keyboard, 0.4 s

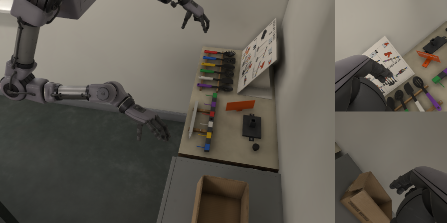R -63 853 687, 22 85 -47, 92 -35 -20, 96, tips 15 -12 123, 26 105 124, 5 106 125, -16 106 122, -40 102 103. L 127 799 1348, 0 100 0, -97 0 26, 96, tips 15 12 123, 26 -105 124, 5 -106 125, -11 -40 66, -27 -37 60. Base. Camera 1148, -1 72 69, 100 1 0

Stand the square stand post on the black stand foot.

B -20 14 -9.7
